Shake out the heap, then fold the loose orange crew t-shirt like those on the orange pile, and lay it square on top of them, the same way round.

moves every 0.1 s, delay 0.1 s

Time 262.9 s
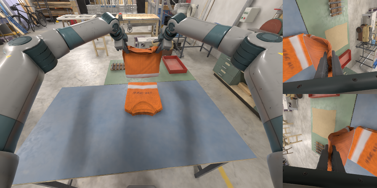C543 R529578446478575562501564423010e590535333 L476578446520575563499436577011e413538335 E500543

R500510507 L499509507
hold
hold
R500498497 L500498497
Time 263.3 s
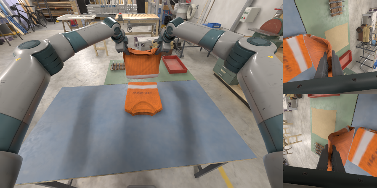C543 R529582449478575563501564423010e588537333 L476581448520575563499436577011e414539335 E500543

hold
R501500499 L500500498
R500506498500500500500 L500506498501500500500
R500512496501500500500 L500512496e499506500
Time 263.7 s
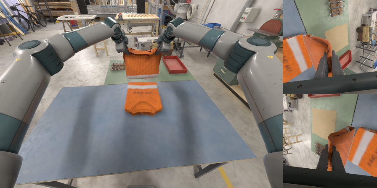C543 R529582449478575563501564424010e588537334 L476582448520575563499436577011e414540335 E500543

R500516494 L500517495
R500517493502500500500 L500517493502500500500
R501516487502500500500 L500517487502500500500
R501516481503500500500 L500516480503500500500
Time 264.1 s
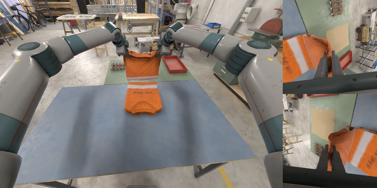C543 R529587448478574564501566425010e592540333 L476587447520574565498434575011e410542334 E500543

R500515475503500500500e521504493 L500515475503500500500
R500516473503500501500 L500515473503501500500
R500515473503500501500 L500515474503501500500
R500516474 L501516474503501500500
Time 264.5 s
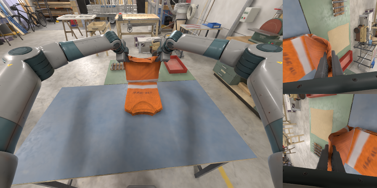C543 R529593440478571567501569428010e601541330 L476593439520571568499431572011e402545332 E500543

R500516475503500500500 L501516475503500500500
R500516474503500500500 L500516474503500500500e486510495
R500518474504499500500 L500517474504500500500e487511495
R501519474504500500500 L500519474505500500500
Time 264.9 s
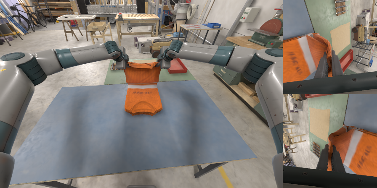C543 R529600431478568570501572431010e608545327 L476600430520568571499428570011e395549329 E500543

R500522474505500500500 L501521474505500500500
R500521475506500500500 L500522475505500500500
R500522474506500500500 L500522475506500501500
R500521474506500501500 L500522474506500500500
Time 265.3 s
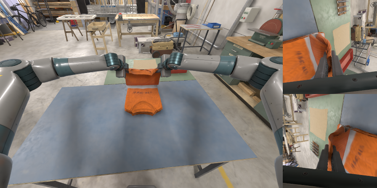C543 R529607423478563574501576435010e614552324 L476607422519563575498424565011e390555327 E500543

R500521474505500501500 L500521474506500500500
R500521475505500500500 L501521474506501500500
R500521477506500500500e508524493 L500521477506500501500
R500521479507500500500e507524493 L500520479507500501500
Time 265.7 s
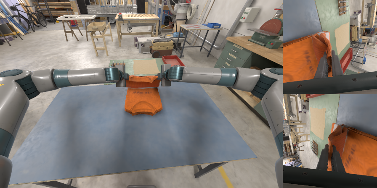C543 R529615414478558578501580440010e618561321 L476615413519558579499419559011e386564325 E500543

R500520479508500500500 L500519480507500500500
R500520479508500500500 L501519479508500500500
R500519480508500500500 L500519479508500500500
R501518480508500500500 L500519480508500500500
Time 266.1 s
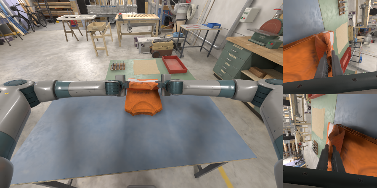C543 R529623407478551583501585448010e621571318 L477623406519551584499415552011e385573322 E500543

R500518480508500501500 L500519480508500500500
R500518480508500501500 L501519480508500500500e499525492
R500518482508500500500 L500518482508500500500
R500517484508500500500 L500516484508500500500
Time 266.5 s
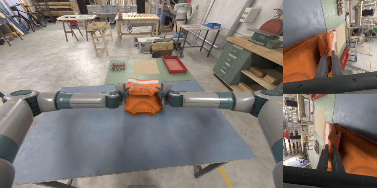C543 R529630400478543587501590456010e622581314 L477630399519543588499410544011e384583319 E500543

R500516486508500500500 L500517485508500500500
R500516486508500500500 L500516486508500500500
R500516486508500500500 L500516486508500500500
R500515486508500500500 L500514487508500500500
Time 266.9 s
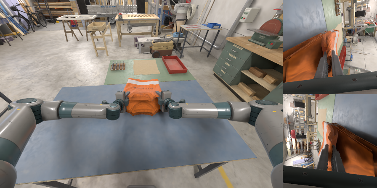C543 R529637395478535591501593464010e622590310 L477637394519535592499407536011e384591315 E500543

R500510490 L500510490
hold
hold
hold
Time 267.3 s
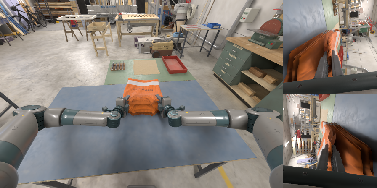C543 R529640393478530593501595469010e622595309 L477640392519530593499405531011e384596314 E500543

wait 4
R501498499
hold
hold
hold
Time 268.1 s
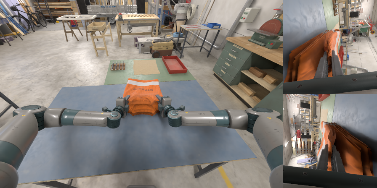C543 R529640393478530593501595469010e623594308 L477640392519530593499405531011e384595313 E500543

hold
R500501497501500500500 L501501496502500500500
R501503495502499500500e501502498 L501504493502499500500
R502505493503499500500e502504497 L502506491503499500500
R502506493 L502505491
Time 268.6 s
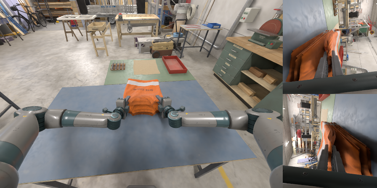C543 R530641392477529593501596470010e623595308 L477641390519529594499404529011e385598313 E500543

R502506492502499501500 L502506491502499500500
R502506493502499500500 L501506491502499500500
R501506493503499500500 L501506492502499500500
R500507495 L500506494503499501500e505505500
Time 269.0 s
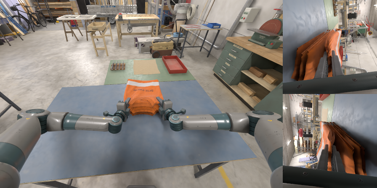C543 R530644389476527593501596473010e624597306 L478644387518527595499404528011e386601312 E500543

R500507496502499500500 L500507495e505505500
R500507496502499500500 L500507495502499500500
hold
hold
